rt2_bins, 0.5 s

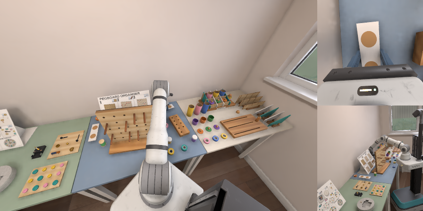R 429 -596 18, -12 -23 -97, -89 46 0, 58. Base. Head -51 42. Camera -24 85 790, 47 -57 -67, -78 -63 0

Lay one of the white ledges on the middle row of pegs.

0 128 129 140 128 128 128 145 128 128 128 128 128
